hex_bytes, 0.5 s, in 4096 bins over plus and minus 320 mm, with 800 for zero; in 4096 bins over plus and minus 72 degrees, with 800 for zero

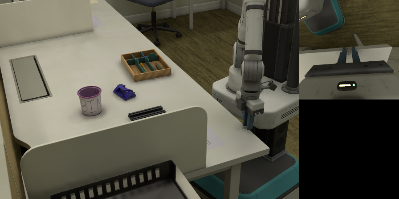R 323 857 1266, 0 100 0, 38 0 -93, 16. Base. Camera 870, -2 50 87, 100 5 0

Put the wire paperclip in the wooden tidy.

8317FE830800800800D9F800800800
